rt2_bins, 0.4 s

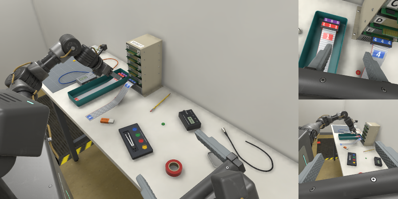R 314 -61 435, 5 98 -20, 94 2 35, 110. L 481 713 104, 61 16 -77, 25 -97 -1, 67. Base. Camera 175 -240 748, 36 68 -64, 88 -48 -1

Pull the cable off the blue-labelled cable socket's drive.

0 128 129 128 128 128 128 0 150 79 123 128 128 128 99 128 128 128
